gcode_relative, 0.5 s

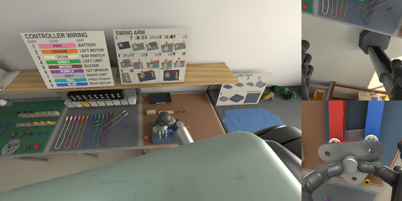R 359 -135 892, 13 2 -99, -99 -7 -13, 19, tips 0 -21 129, 23 78 145, 0 16 130, -23 79 145. L 362 430 1403, 0 0 -100, 0 -100 0, 126, tips 0 76 145, 23 -74 147, 0 -74 147, -23 -74 147. Base. Head -13 56. Camera 122 -14 1638, 54 -13 -83, -22 -97 0

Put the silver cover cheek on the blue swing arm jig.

T1 G91 G1 X-1.3 Y-1.5 Z-2.2 A0.0 B0.0 C0.0 S4.1
T2 G91 G1 X-0.3 Y-0.2 Z0.1
